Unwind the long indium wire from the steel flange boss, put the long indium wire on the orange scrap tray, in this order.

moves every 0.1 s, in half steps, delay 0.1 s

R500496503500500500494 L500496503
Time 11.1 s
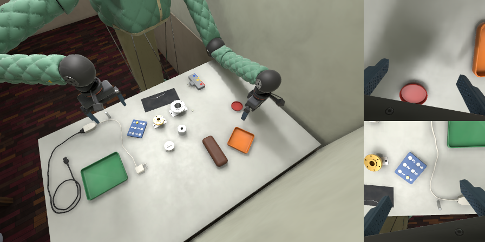C560 R423635339500600500425500434110e301588372 L578679363500600500425500434110e543667478

R503496506500498500500 L499490501497500500500
R511498512500496500494 L497478497494498500500
R525502521500490500500 L493456490489496500500
R542506530500484500493 L491434484482494498500
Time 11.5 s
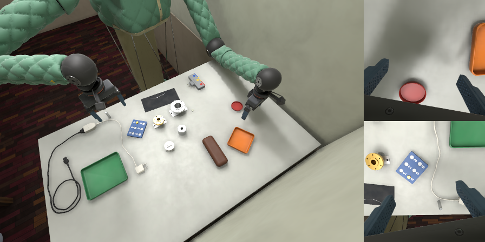C560 R424635340500600501426500433098e302590372 L577677363500600498425499434110e543667478

R561510541500480500500 L488410481476492498500
R578512550497476500494 L486392483472490499500
R586514556499474501500 L486384485469490499500
R590514561500472500494 L488382490469488499500
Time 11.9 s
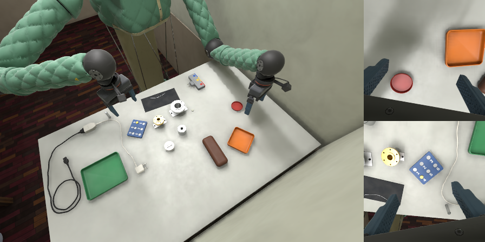C560 R438638349500600500437500422085e314608367 L575658358502598480429487431110e541666475

R591514562500472500500e595548460 L487384495467488500500
R590514561500474500493e585504453 L487384501469488502500
R589516559500474500500e582484450 L487382510469490502500
R587522558501474499494e583484454 L488384514469490502500
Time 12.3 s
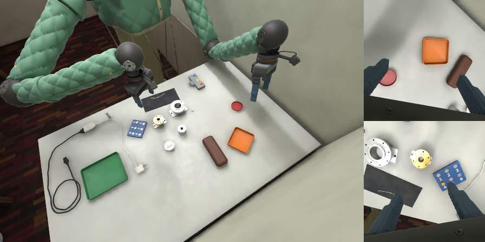C560 R457642361499600500454500411072e333618359 L572634357504591459435471429110e538665472

R585528558501474499500e586502463 L488388519469488502500
R583536556500472497500e593530479 L489386524469488502500
R579548552499472499500e588550491 L489388529469488502500
R569558547500474500500 L489392535470488503500
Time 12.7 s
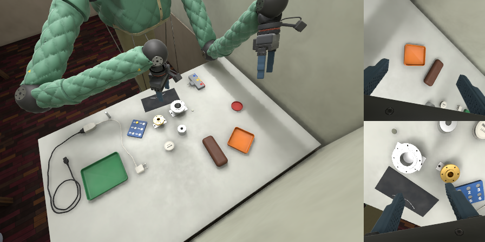C560 R475649372500600500472500404066e352619351 L570610361507579440442455433110e535664468

R554562537500476500500 L489400538470490503500
R533560524500478500500 L490410536473492503500
R517550515499482499500 L493430531479492504500
R507534507500488497500 L495454524486494502500
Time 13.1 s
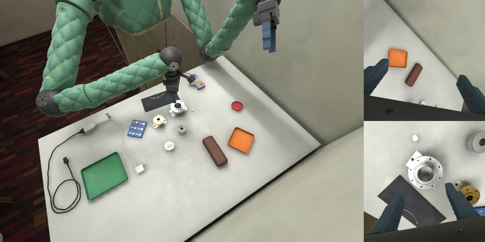C560 R485663379499600500490500400066e364629352 L568590369511565425448439440110e532663464

R501518504 L498476516
R500504503500498500500
hold
hold
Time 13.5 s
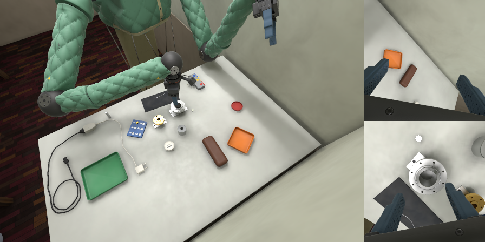C560 R485666379500600500493500400066e364630353 L567587370512563423449437441110e531662464

hold
R500496503
hold
R501494504 L498494504
L500494506
R501494504 L500494506
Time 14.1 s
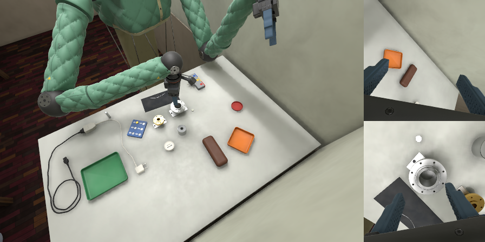C560 R485666379500600500493500400066e364630353 L567587370511563423449437441110e531662464

hold
hold
R499502501500482500500
R500508500500460500500
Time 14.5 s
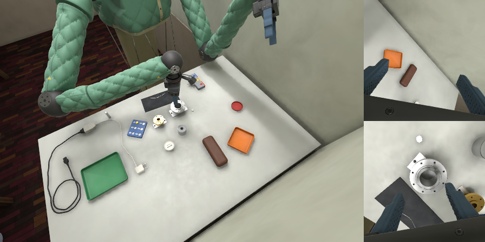C560 R485666379500600500494500400066e364630353 L567587371511563423449437441110e531662464

R500520497500442500500
R502530496500430500500
R502538493500424500500
R502542493500426500500
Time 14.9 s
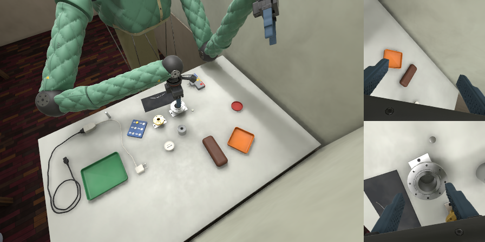C560 R485671378500600500537500407066e363628352 L567587371511563423449437441110e531662464

R502536496500436500500
R500526500500450500500
R500516503499472499500
R500512503
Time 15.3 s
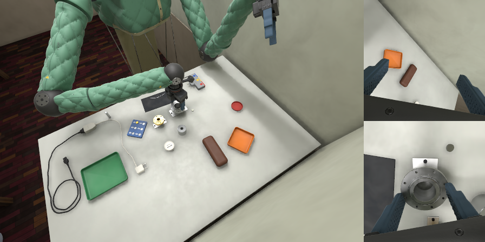C560 R485678377500600501572501430066e362627352 L567587371511563423449437441110e531662464

R500508503
hold
R500500503
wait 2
R501498501
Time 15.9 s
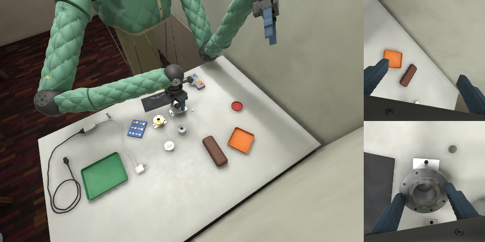C560 R485680377500600500573500432066e362627352 L567587371511563423449437441110e531662464

R501496501500500500500
hold
hold
R501496504
hold
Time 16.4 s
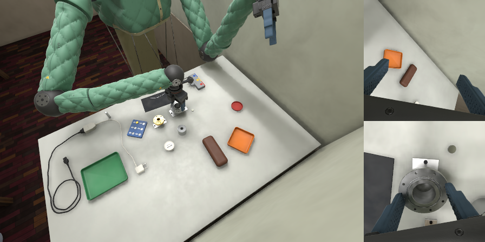C560 R486680377500600500573500432066e362627352 L567587370511563423449437441110e531662464

hold
hold
R500496503500500500488
hold
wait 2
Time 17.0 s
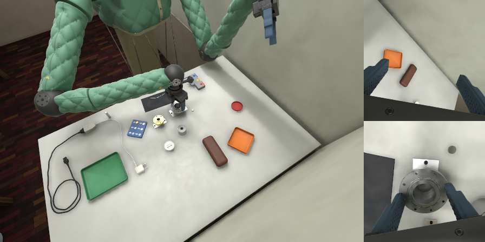C560 R486680377500600500573500432054e362627352 L567587371511563423449437441110e531662464

hold
hold
R500492503
R500486503
R500474503
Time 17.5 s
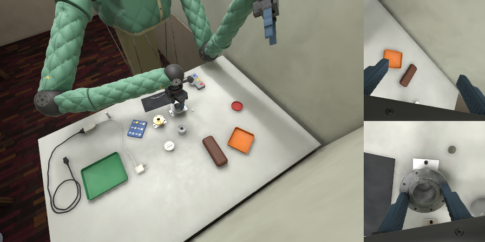C560 R486679377500600500573500432054e362627352 L567587371511563423449437441110e531662464

R500464503
R501462501
R501470501
R500482503
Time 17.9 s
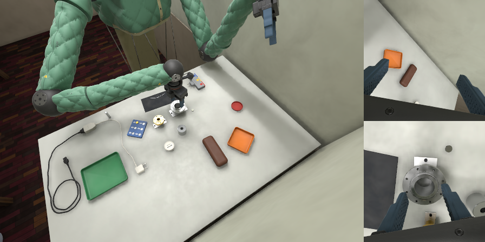C560 R486672377500600500573500432054e363625351 L567587371511563423449437441110e531662464

hold
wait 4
R503498503
hold
hold
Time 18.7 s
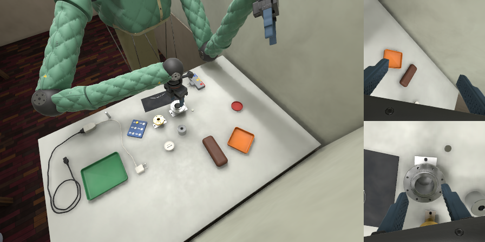C560 R486672377500600501573500432054e363625351 L567587371511563423449437441110e531662464

hold
R499506501499500501512
R499518501499502501500
R498528504
R500530503
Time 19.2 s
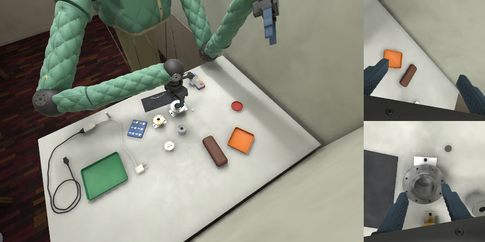C560 R486675377500600500573500431066e363626351 L567587371511563423449437441110e531662464

R499526501
R499516501
R500506503
R500502503
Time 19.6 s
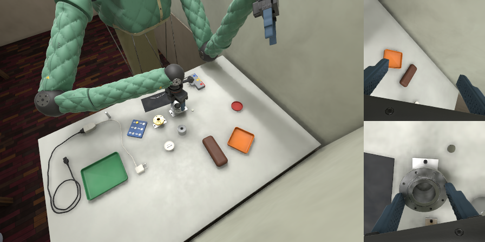C560 R485680377500600500572500431066e363627352 L567587371511563423449437441110e531662464

hold
R500500503500502500500
Re509498497
hold
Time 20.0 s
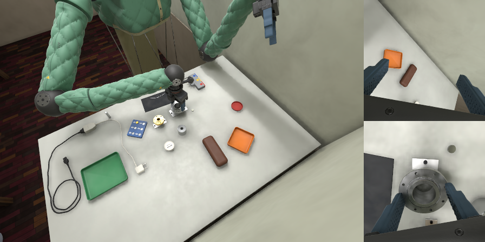C560 R486680377500600500572500431066e362628352 L567586371511563423449437441110e531662464

R500500503499500501500
hold
hold
R500498503
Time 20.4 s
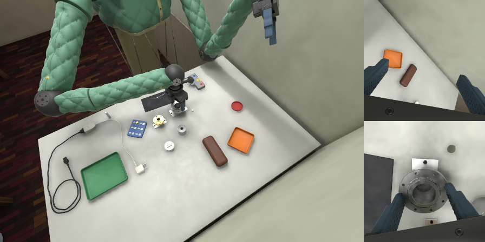C560 R486680377499600500572500431066e363627352 L567587371511563423449437441110e531662464

R498496504
hold
R500496503
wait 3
R500496503500500500487
hold
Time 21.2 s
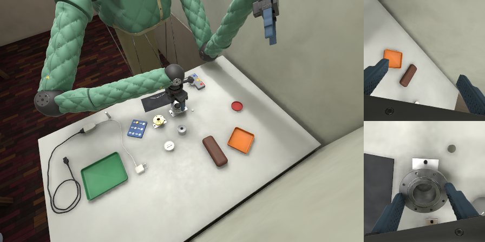C560 R486680377499600500572500431066e363627352 L567586371511563423449437441110e531662464

hold
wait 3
R501500501
hold
hold
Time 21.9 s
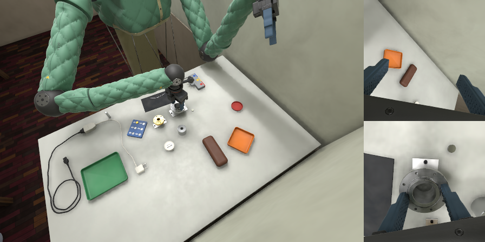C560 R486680377499600500572500431053e363627352 L567587371511563423449437441110e531662464

R500494503
R500486503
R500472503
R500462503
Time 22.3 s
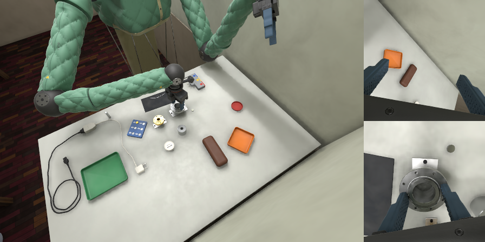C560 R486678377499600500572500431053e363627352 L567587371511563423449437441110e531662464

R500464503
R500470503
R500482503
hold
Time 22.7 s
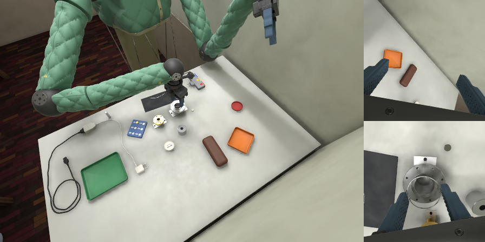C560 R486672377499600500572500431053e363624350 L567587371511563423449437441110e531662464

hold
R507498499
R517496492
R535496481
R549498470
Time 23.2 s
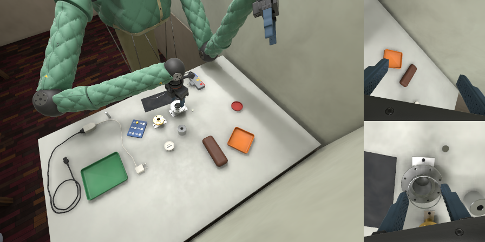C560 R487672376499600500572500431053e365625350 L567586371512563423449437441110e531662464

R568498461
R579496453
R589496449
R594496445
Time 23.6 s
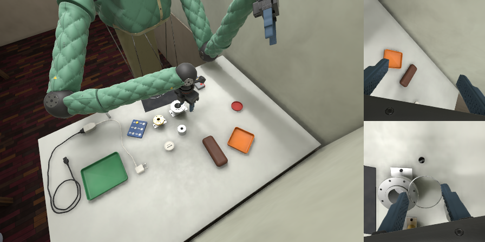C560 R500672368499600500572501431053e376626349 L567587371512563423449437441110e531662464

R594496445
R594494445
R592494446
R592496446e595490501
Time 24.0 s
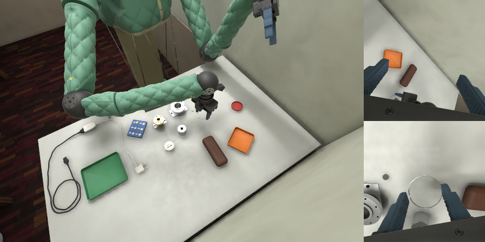C560 R522672354499600500572501431053e399626348 L567587371511563423449437441110e531662464

R594496445
R594496445
R591498448
R589498446
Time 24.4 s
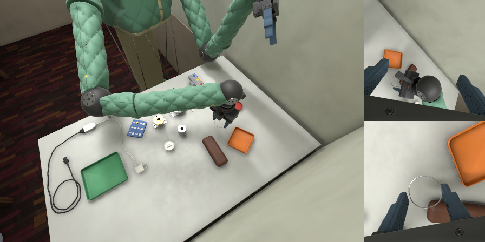C560 R541672342499600500572501431053e418623349 L567587371511563423449437441110e531662464

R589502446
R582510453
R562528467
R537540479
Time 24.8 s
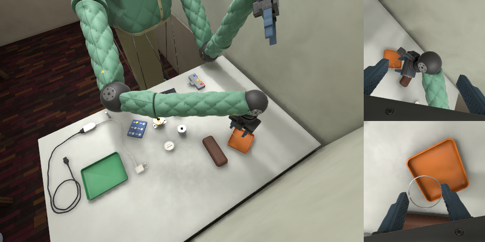C560 R557673333499600500572501431053e432621352 L567587371512563423449437441110e531662464

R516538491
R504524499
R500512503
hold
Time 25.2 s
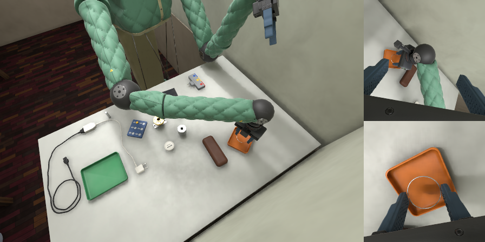C560 R562681329499600500572501431053e438623355 L567587371511563423449438441110e531662464

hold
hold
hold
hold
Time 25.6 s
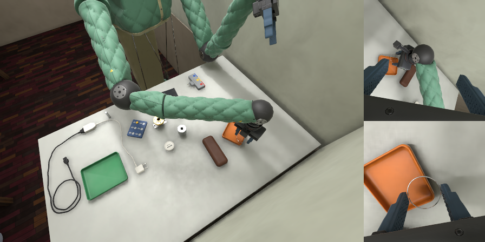C560 R562682330499600500572500431053e438623355 L567587371511563423449437441110e531662464

R495496513
R489496524e501502501
R480496540
R474494549
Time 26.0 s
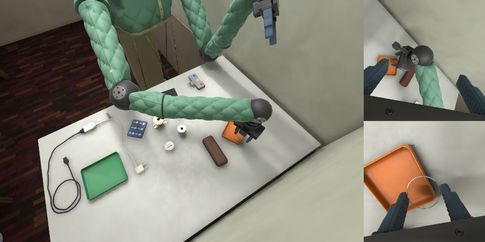C560 R561682332499600499572500431053e436623355 L567587371511563423449437441110e531662464

R476496545
R485498533
R492498518
hold
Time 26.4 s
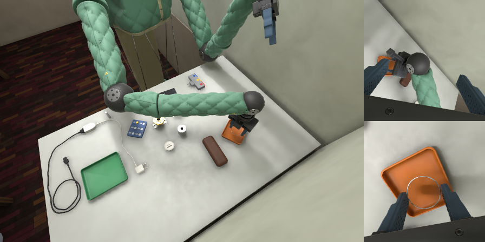C560 R557681340500600499572500431053e431626354 L567586371511563423449437441110e531662464

hold
hold
hold
hold
hold
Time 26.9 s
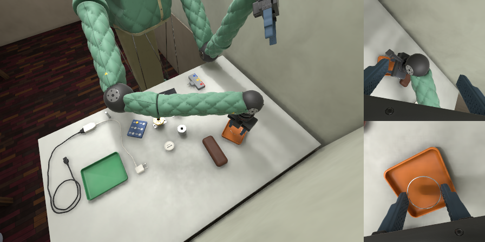C560 R556681340499600500572500431053e430626354 L567587371511563423449437441110e531662464

R499496501
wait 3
R501500504
R500506506
R500518506
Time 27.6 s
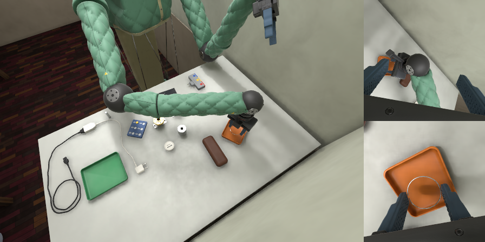C560 R556681340499600500572500431053e430626354 L567587371511563423449437441110e531662464

R498526504
R500526506
R498520504
R500512503
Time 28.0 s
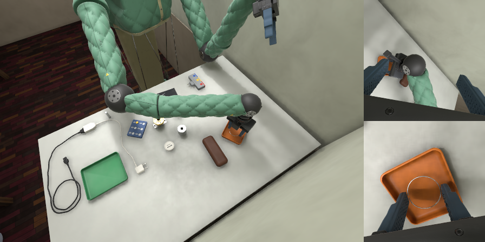C560 R556687341499600500572500431053e430629355 L567587371511563423449437441110e531662464

R499506501
R500500503
hold
hold
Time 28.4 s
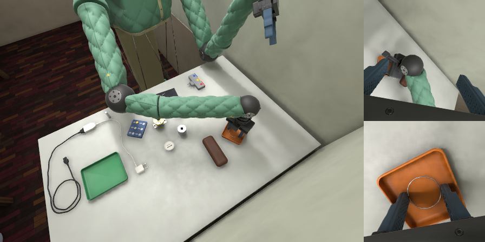C560 R556689341499600500572500431053e430629355 L567587371511563423449437441110e531662464

R500496503500500500508
hold
hold
hold
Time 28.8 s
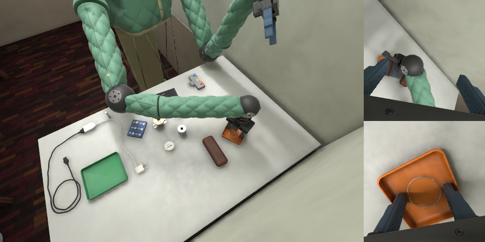C560 R556689341499600500572500431061e430629355 L567587371511563423449437441110e531662464

R500492503
R500482503
R499464501
R499444501
R490426498500500500531
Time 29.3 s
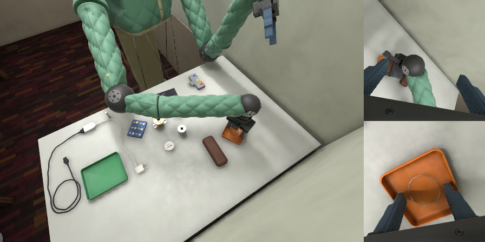C560 R556686341499600500572500431061e430628355 L567587371511563423449437441110e531662464

R476414492e491464481
R465412483500500500540
R462424483500500500535
R471446489
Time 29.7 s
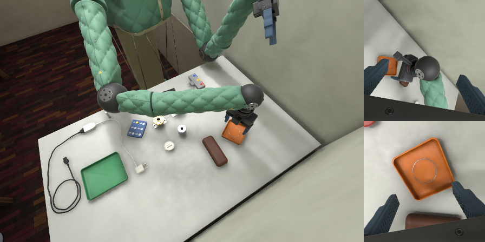C560 R552669338500600499572500431097e426621350 L567586371511563423449437441110e531662464

R480462491
R490478498
R496490501
hold
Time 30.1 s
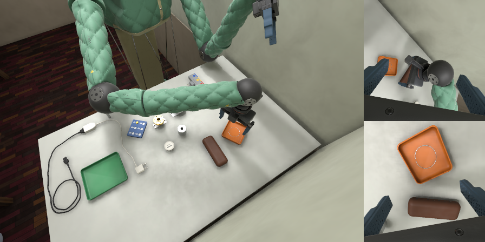C560 R547662336500600500572500431110e422618348 L567587371511563423449437441110e531662464

hold
hold
hold
hold
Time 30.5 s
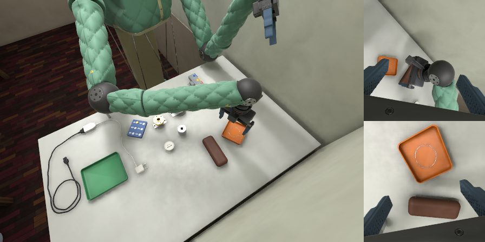C560 R547661336500600500572500431110e422618348 L567587371511563423449437441110e531662464

hold
hold
hold
hold
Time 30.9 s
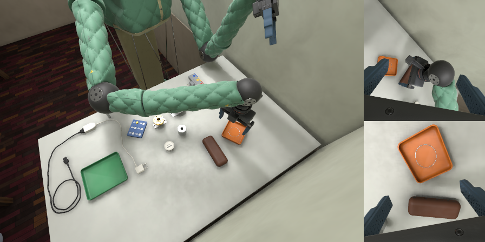C560 R547661336499600500572500431110e422618348 L567587371511563423449437441110e531662464

done
